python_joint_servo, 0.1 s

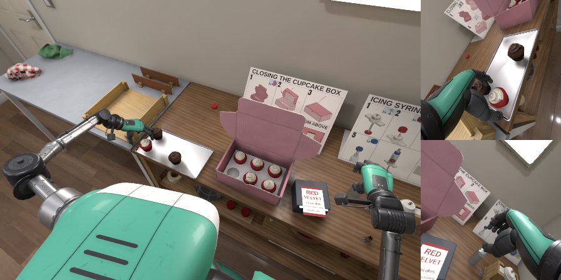R joints 12 52 14 118 54 -62 8, 531 -355 240, 43 7 -90, 89 14 44, 34, tips 15 23 125, 21 71 125, 4 71 125, -12 72 122, -28 74 110. L joints 44 91 -56 85 127 -52 -63, 436 496 77, 1 -1 -100, -76 65 -1, 76, tips 15 -2 124, 23 -92 126, 7 -92 125, -10 -40 66, -21 -39 59. Torso joints 300. Base. Camera 32 -150 913, 51 33 -79, 47 -88 -7
right.servo_j([0.215, 0.914, 0.236, 2.059, 0.944, -1.087, 0.136])
right.gripper.move(0.034)
right.move_thumb(0.015, 0.023, 0.125)
right.move_index(0.021, 0.071, 0.125)
right.move_middle(0.004, 0.071, 0.125)
right.move_ring(-0.012, 0.072, 0.122)
right.move_little(-0.028, 0.074, 0.110)
left.servo_j([0.766, 1.595, -0.973, 1.486, 2.218, -0.908, -1.101])
left.gripper.move(0.076)
left.move_thumb(0.015, -0.002, 0.124)
left.move_index(0.023, -0.092, 0.126)
left.move_middle(0.007, -0.092, 0.125)
left.move_ring(-0.010, -0.040, 0.066)
left.move_little(-0.021, -0.039, 0.059)
torso.move(0.300)
base.move(0.000, 0.000, 0.000)

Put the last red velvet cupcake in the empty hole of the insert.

right.servo_j([0.214, 0.914, 0.237, 2.059, 0.944, -1.087, 0.136])
right.move_thumb(0.015, 0.022, 0.125)
right.move_little(-0.027, 0.074, 0.110)
left.servo_j([0.737, 1.565, -0.997, 1.460, 2.233, -0.865, -1.144])
left.gripper.move(0.065)
left.move_thumb(0.015, -0.010, 0.124)
left.move_index(0.023, -0.086, 0.126)
left.move_middle(0.007, -0.084, 0.125)
